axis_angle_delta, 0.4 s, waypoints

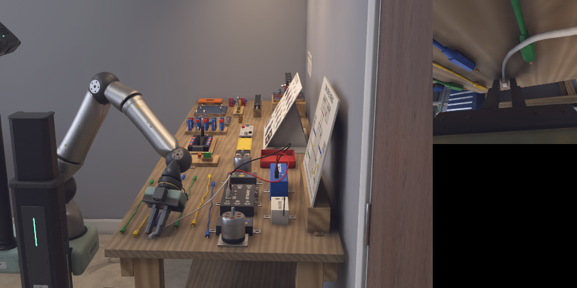R -296 -385 17, -67 23 -71, -32 -95 -1, 18. Base. Camera -1801 -705 670, 96 9 -26, 9 -100 -2

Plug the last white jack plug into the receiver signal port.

position: 0.0 0.0 0.0; rotation: -1.00 -0.03 -0.01 0.5; gripper: 0.0
base: 0.0 0.0 0.0
